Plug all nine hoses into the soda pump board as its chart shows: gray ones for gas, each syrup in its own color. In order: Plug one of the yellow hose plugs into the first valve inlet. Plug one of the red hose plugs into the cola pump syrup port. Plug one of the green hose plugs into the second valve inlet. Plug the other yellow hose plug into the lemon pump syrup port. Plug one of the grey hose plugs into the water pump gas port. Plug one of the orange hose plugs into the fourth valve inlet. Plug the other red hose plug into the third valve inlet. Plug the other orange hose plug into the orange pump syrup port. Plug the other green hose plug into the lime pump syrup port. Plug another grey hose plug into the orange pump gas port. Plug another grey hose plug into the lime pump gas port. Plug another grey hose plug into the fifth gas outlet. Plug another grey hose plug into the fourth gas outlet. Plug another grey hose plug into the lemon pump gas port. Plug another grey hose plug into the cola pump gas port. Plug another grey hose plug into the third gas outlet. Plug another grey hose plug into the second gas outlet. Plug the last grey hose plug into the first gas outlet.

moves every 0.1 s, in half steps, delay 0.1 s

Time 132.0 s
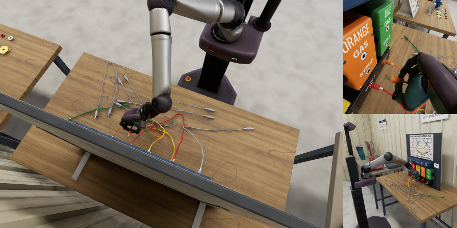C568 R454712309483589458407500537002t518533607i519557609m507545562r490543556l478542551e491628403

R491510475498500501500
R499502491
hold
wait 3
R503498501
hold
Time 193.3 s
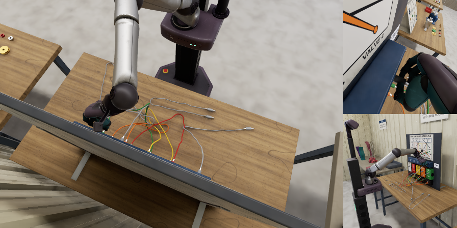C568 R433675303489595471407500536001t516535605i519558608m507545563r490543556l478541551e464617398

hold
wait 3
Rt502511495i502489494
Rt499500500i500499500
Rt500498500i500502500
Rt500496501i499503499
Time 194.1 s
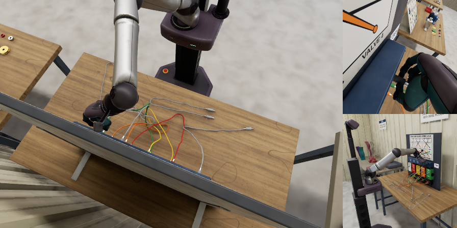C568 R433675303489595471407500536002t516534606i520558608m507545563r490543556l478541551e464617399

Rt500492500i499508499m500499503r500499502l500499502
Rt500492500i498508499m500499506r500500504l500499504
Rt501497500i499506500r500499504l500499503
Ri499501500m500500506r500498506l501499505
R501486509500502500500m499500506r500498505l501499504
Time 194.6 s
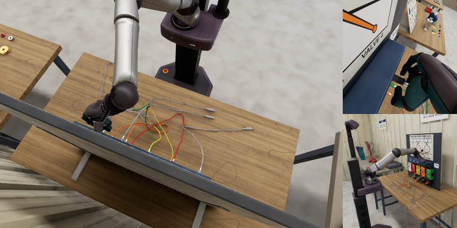C568 R433675303489595471407500536015t516525606i517568608m507543568r490543559l478540554e464617399

R507464522500506500500r500500503l501499504
R517446546500518500500r500500502
R531444575498538501500m500500501r500500502e511462529
R532470600498558501500l500500501
R525508614498572501500r500499501
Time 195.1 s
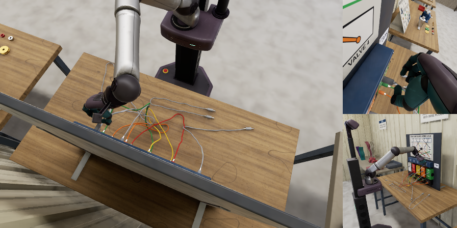C568 R436667310486595472411500545013t517527607i517567608m506543573r490541565l479539559e465612403

R511546618498578501500
R498574614501578502500e496496509
R492586611501576502500e493504504
R488592609501576502500e497502499
R487594607501576502500e489510502
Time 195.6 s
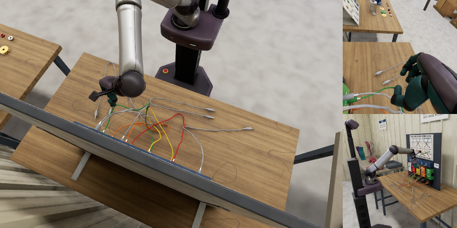C568 R438677335471594482449500586013t517527607i517567608m506543574r490540566l479539560e465609407

R487594607501576502500
R489594606501576502500
R486594606501576502500
R486592606501574502500
R486592606501574502500
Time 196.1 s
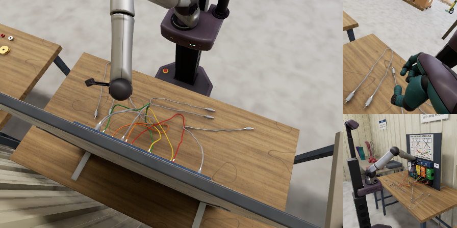C568 R434698359464593502505500600013t517527607i517567608m506543574r490540566l479539560e460612409

R488594602501574502500
R488600597501576502500
R491604579501574502500e438568529
R492608555501570502500
R496600531501562502500
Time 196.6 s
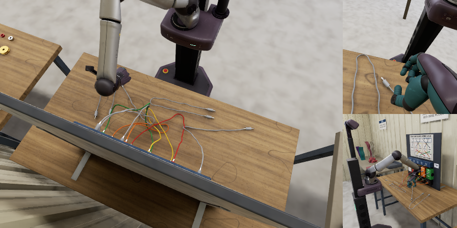C568 R431720382470593522559500581013t517527607i517567608m506543574r490540566l479539560e448622415

R499586513501550502500
R500560504500534500500
R503532501
hold
R501500502500500500500
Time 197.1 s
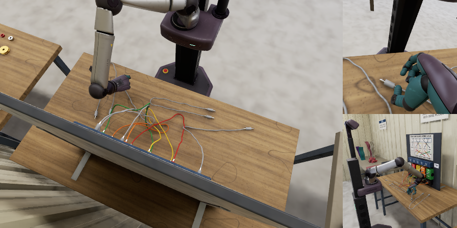C568 R431738386479592533584500555013t517527607i517567608m506543574r490540566l479539560e441636415

hold
hold
R496516509500506500500
R492532517500512500500
R489546521501514502500
R492548517499512503500
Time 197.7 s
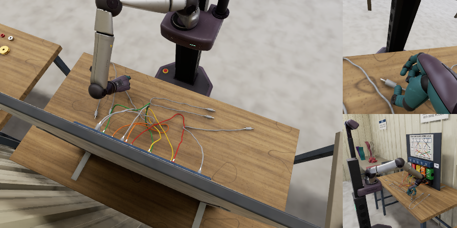C568 R431740387480592534585499552013t517527607i517567608m506543574r490540566l479539560e440638416

R496544512498508501500
R499534506
R501520502
hold
hold
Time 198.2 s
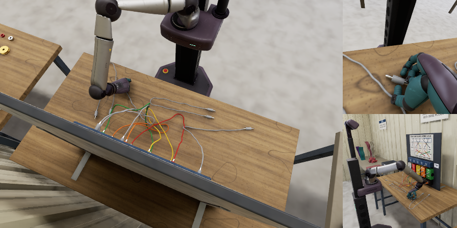C568 R429749389482592534588500547013t517527607i517567608m506543574r490540566l479539560e438644416

R501500502
hold
Rt500505500i501495500
hold
Ri501495500
Ri500495500
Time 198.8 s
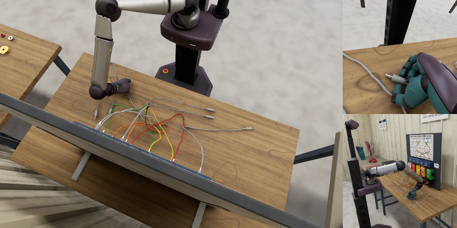C568 R429750389481592534588500547008t518530607i518563608m506543574r490540566l479539560e438644416

Ri500495500
Rt499502500i500495500
Rt499503500i500499500
Rt500503498i501496498l500500499
Rt501508496i502492496m500500497r500500497l501500497
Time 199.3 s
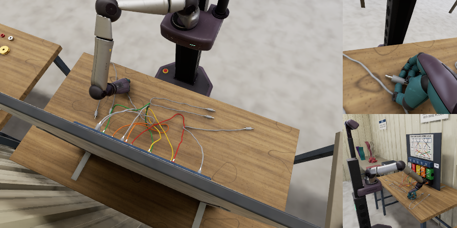C568 R429750389482592534588500547004t518532607i518559609m506543574r490540566l479539560e438644416

Rt501511494i502488493
Rm500500497r500500497
Ri502489494m500500497r500500497l501500497
Rm500500497
Rm500500497r500500497
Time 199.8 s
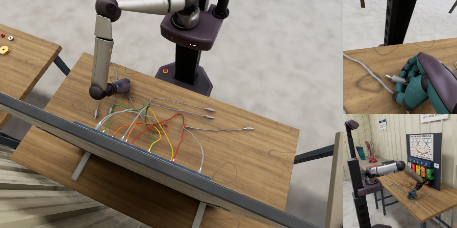C568 R429750389482592534588500547002t518534606i518557607m506543569r490540562l479539556e438644416

Rm500500497r500500497l500500498
hold
R501496502t501513494i503487493m500500497r500501498l500501498
R501478502t502519489i504481488m500501498
R503454501500496500500t503520488i505480487m500501498r500501499
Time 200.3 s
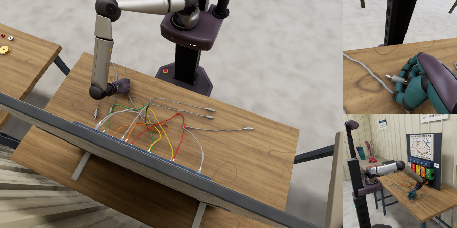C568 R429749389482592534588500547001t518534606i518557608m506543565r490540558l479540553e438644416

R503422501500482500500t503521487m500501498r499501499l500501499
R506402499501464502500
R514386489501444502500
R528382473503428501500r500501499l500501499
R547388451502420499500
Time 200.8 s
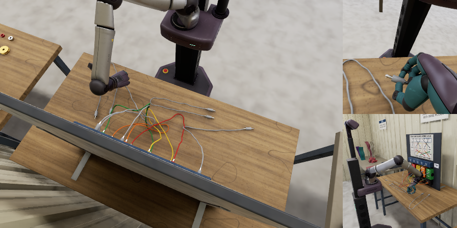C568 R430730388473592529574501567002t518534606i518557608m506545563r490541557l479541552e442631417

R562398433503418501500
R573408421501420502500i505480486r500501499
R576412414501420502500
R576414414501420502500
R575416413500420500500
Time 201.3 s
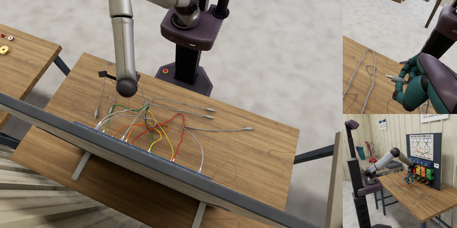C568 R444708371461592508520500598001t518534606i518557608m506545563r490542556l478542551e456614411

R569416410500420500500
R560418403500418500500e546468487
R546418396499418503500e539474490
R532422390498418501500
R520424386498420501500
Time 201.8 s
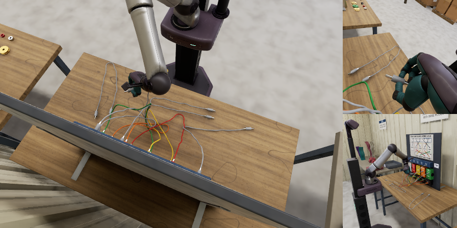C568 R458690348464592483458500591001t518534606i518557608m506545563r490543556l478542551e468605408

R514426383498420501500
R509428379498420501500
R503434377498424501500
R494458381498440501500
R482484389498458501500
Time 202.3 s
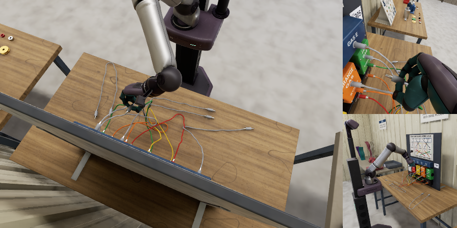C568 R461674320480592465414500550001t518534606i518557608m506545563r490543556l478542551e473602407

R475508407498478501500
R474518429
R482516460
hold
hold
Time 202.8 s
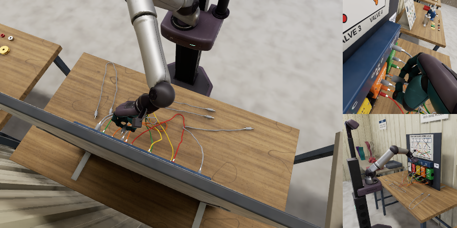C568 R457676302484591463407499538001t518534606i518557608m506545563r490543556l478542551e473610398

hold
hold
hold
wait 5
R498494497505504497500
R495492489510508494500
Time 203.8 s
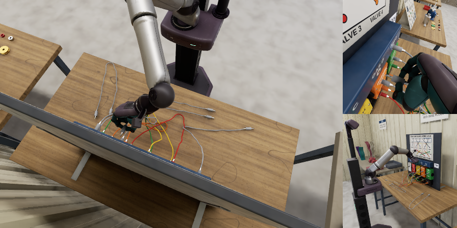C568 R457676302484591462407499538001t518534606i518557608m506545563r490543556l478542551e472611397

R493490485514506492500
R493492485516504492500
R494494490
R495496492
R496498493
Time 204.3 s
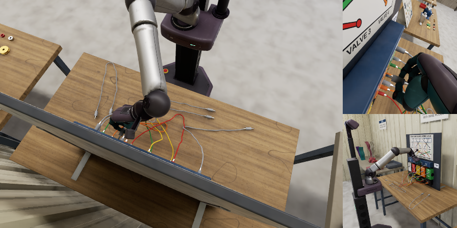C568 R456675299488595472409500541001t518534606i518557608m506545563r490543556l478542551e475615391

R497498495
R498498497
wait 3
R498498501
R497498499
R495498496
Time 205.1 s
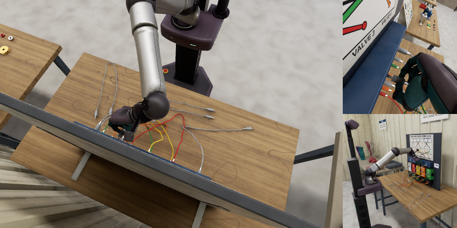C568 R455675298487595472409500541001t518534606i518557608m506545563r490543556l478542551e475617390

R496498493
R495498489
R494498487
R494496487
R494496487
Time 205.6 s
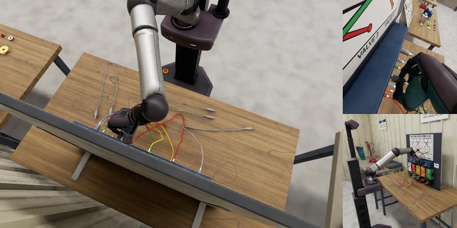C568 R455675296487595472409500542001t517534606i518557608m506545563r490543556l478542551e476618388

R494496483
R494496483
R494496487
R496496490
hold
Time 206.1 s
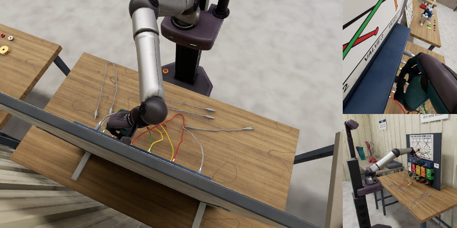C568 R454674294487595472409500542001t515535606i518557608m506545563r490543556l478542551e477620387

hold
R497498499
R500500507
R501500509
R501500509
hold
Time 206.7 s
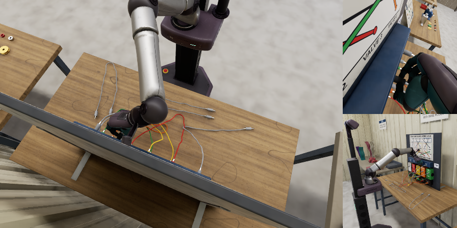C568 R454675294487595472409500541001t517535606i518557608m506545563r490543556l478542551e476619387

R501498506
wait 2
Rt501511494i502489494
Rt499500500i500499500
Rt500498500i500502500
Rt500496500i500504500
Rt500492501i499509499m500499503r500499502l500499501
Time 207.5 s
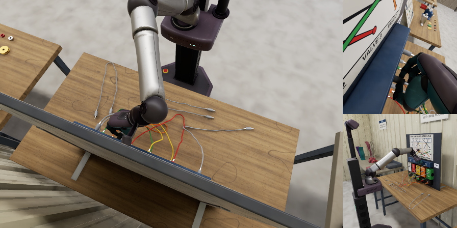C568 R454675295487595472409500541003t517533607i518559609m506545563r490543556l478542551e476619388

Rt500491501i499509499m500500506r500497503l501497503
Rt500496500i499505499m500500506r500498506l501498505
Rt500501499i500501500m500500506r500499504
R503486508m500500505r500500503l500500502
R506464520m500499505r500500502l500500503
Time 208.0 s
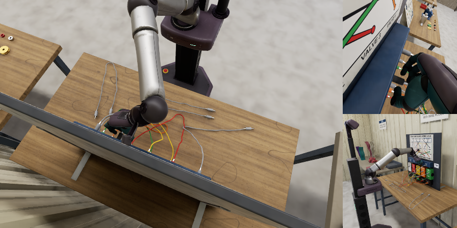C568 R454675295487595472409500541015t517526607i517567608m506544569r490540561l479539555e476619388

R514448545500498500500m500500503r500500502
R523444575497496499500r500500502l500500503
R517470598497492499500r500500502
R495508609497490499500r500500502
R467550606498490501500r500500502e457460593
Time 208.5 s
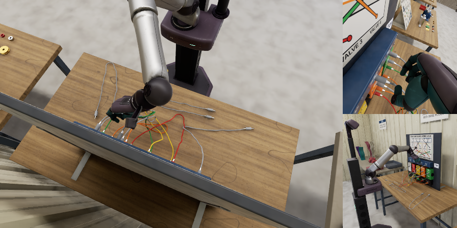C568 R458666306488595470408500539013t517528606i517567608m506544574r490540564l478539559e474608399

R446574595498492501500l501500501
R435586585498492501500
R432590580497492499500
R431590579497492499500
R431590579497492499500
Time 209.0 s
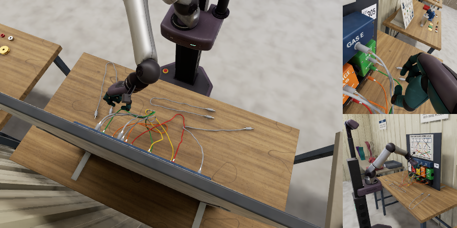C568 R447681326489594468405500533013t517528606i517567608m506544574r490540566l479539560e465602417

R431590579498492501500
R431592579497492502500
R431592579497492502500e458522543
R433592577496492500500e456528542
R437596573497492499500e453538534
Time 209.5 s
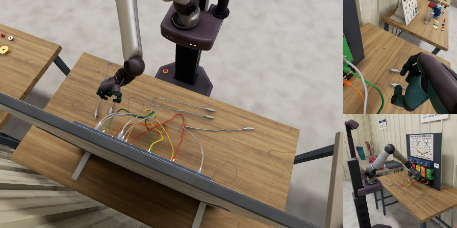C568 R431702343491593465404500526013t517528606i517567608m506544574r490540566l479539560e457604428

R445604563496490500500e451548524
R458610550497492502500e449560509
R477610531497492502500e448570492
R490600514498494501500e454572484
R498584504498494501500
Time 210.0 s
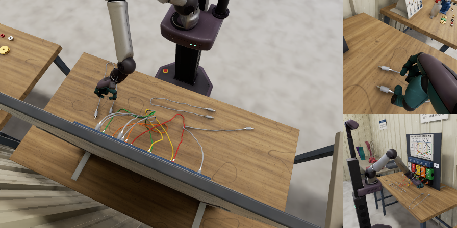C568 R420726356493592462402501520013t517528606i517567608m506544574r490540566l479539560e446615433

R501558502
R504530502
hold
hold
hold
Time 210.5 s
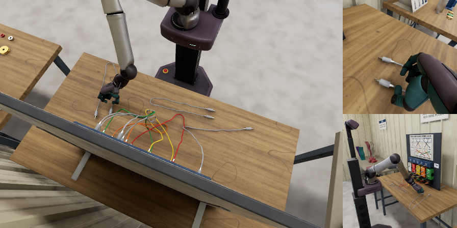C568 R419738356494592461401500517013t517528606i517567608m506544574r490540566l479539560e441624430

hold
hold
hold
R502496499
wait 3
R499514487
R497530473500498500500
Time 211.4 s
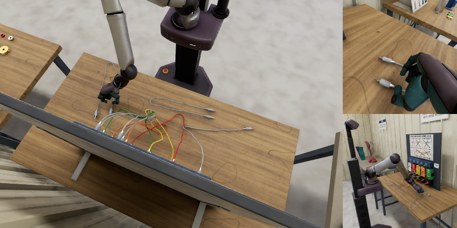C568 R419738356493592461401500517013t517528606i517567608m506544574r490540566l479539560e441624430

R497544464500496500500
R496548467
R497544480
R500536493
R502520499
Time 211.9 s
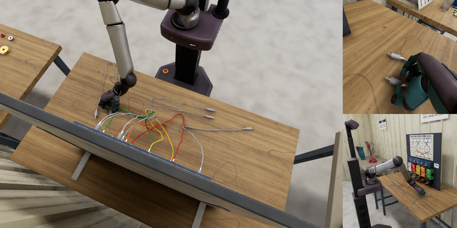C568 R419747350494592461401500515013t517528606i517567608m506544574r490540566l479539560e439633423

hold
hold
Rt500505500i500495500
hold
Ri501495500
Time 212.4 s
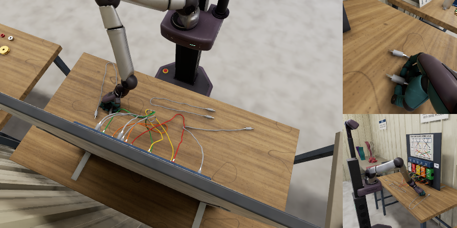C568 R419750349494592461401500515012t517528606i517566608m506544574r490540566l479539560e438635422

Ri501495500
Ri501495500
Rt500501500i500495500
Rt501499499i500498499
R501500502t501504497i501495497m500500498r500500498l500500498
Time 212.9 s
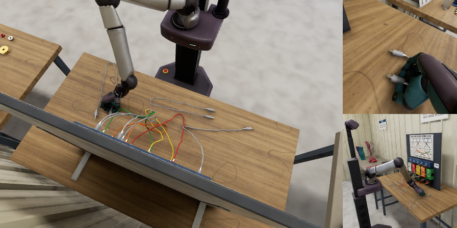C568 R419750349494592461401500516004t517532607i518559608m506544574r490540566l479539560e438635422

Rt502509495i502492494m500500497r500500497
Rt501510496i502491495m500500497l501500497
Rt501510496i502490495m500500497r500500497l501500497
Rm500500497r500500497
Rt501510496i501490495m500500497l500500498
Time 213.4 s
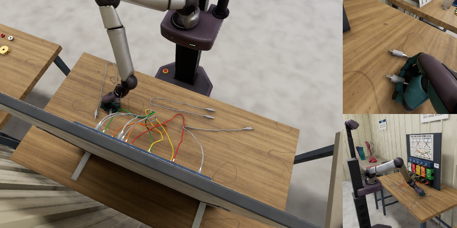C568 R419750349494592461401500516002t518534605i520558607m506544571r490540563l479539557e438635422

Rm500500497r500500497l500500498
hold
Rm500500497r500501497l500501498
R501496502t502512494i502487493m500500497l500501498e495502508
R501478502t502518489i503482488
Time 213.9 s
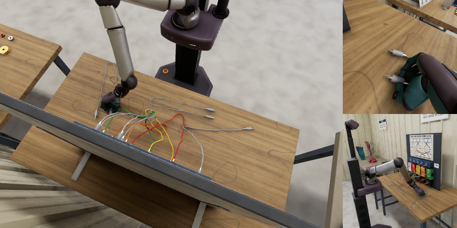C568 R419750349494592461401500516002t517534606i519558608m506544566r490540559l479540554e438635422

R501456502t503519488i504481487m500501498r499501499l500501499
R501426502498502501500t503521488i505480487r499501499l500501499
R503406501i504480487m500501499
R501384502500506500500r500501499l500501499e536416532
R508372502500506500500e544410536
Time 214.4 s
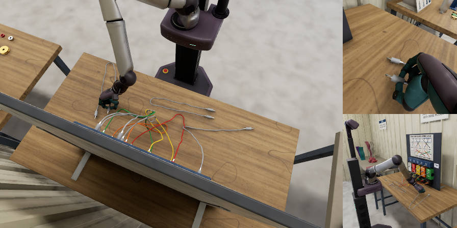C568 R418739349493592461401500516002t518534606i518557608m506545563r490541557l478541552e441627425

R530372510500508500500e553408535
R557384516500508500500e559412529
R589412522500508500500
R613438521500508500500
R628456509500508500500
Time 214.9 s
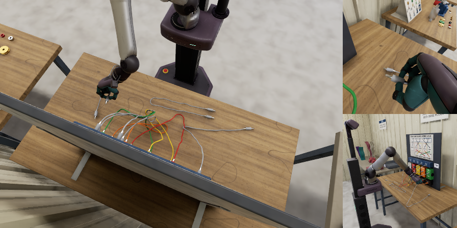C568 R427713352491592461402500522002t518534606i519557608m506545563r490542556l478542551e452607433

R633460490500508500500e544470465
R630460470500508500500e537484451
R628460455499508498500
R625460447499508498500
R622460442500508500500
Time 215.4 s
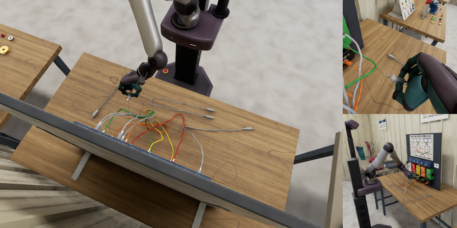C568 R455703349488591461404500528002t518534606i519557608m506545563r490542556l478542551e463600425

R616462432500508500500
R604468418500508500500e535530409
R577476397499510498500
R551486381499510498500
R523496370498508501500
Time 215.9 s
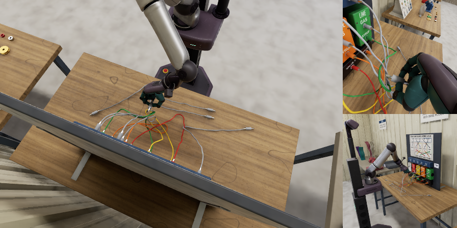C568 R479695332486591462406500535002t518534606i519557608m506545563r490542556l478542551e471604406

R507506368498506501500
R491516376498504501500
R479522391
R474524413
R474522436
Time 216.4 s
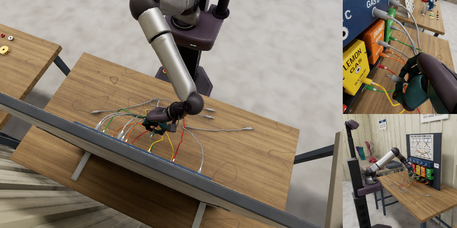C568 R481697303484591463408500540002t518534606i519557608m506545563r490542556l478542551e478619387

R481514462
hold
hold
hold
hold
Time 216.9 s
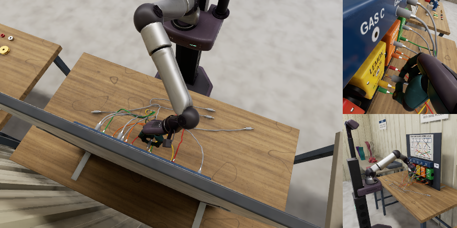C568 R478700294484591462408500539002t518534606i519557608m506545563r490542556l478542551e480625382

hold
hold
R498498504
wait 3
R497496495505502497500
R496494486510502496500
R494494483513502494500
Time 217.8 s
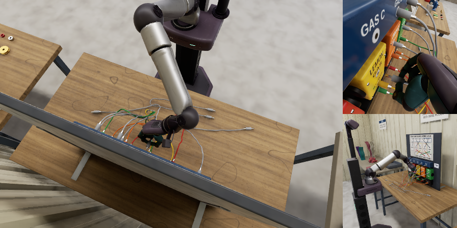C568 R477700294484592464408500540002t518534606i519557608m506545563r490542556l478542551e480625382

R495494484513500494500
R494496490
R495496492503500498500
R496498493
R496498493
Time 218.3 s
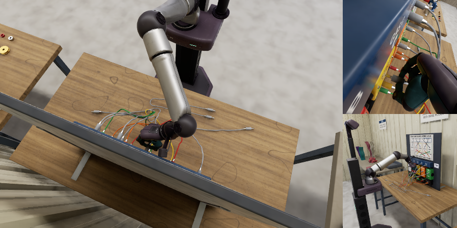C568 R476700290487595470408500540002t518534606i519557608m506545563r490542556l478542551e483629378

hold
hold
hold
R497498502
R497498499
R495498496
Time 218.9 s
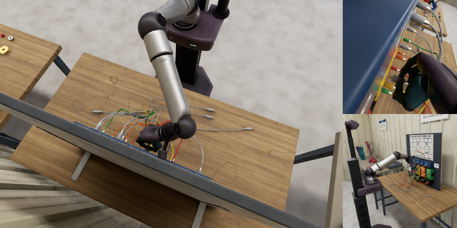C568 R476700289487595470408500540002t517534606i519557608m506545563r490542556l478542551e483630378

R496498493
R494498490
R494498487
R494498487
R493496485
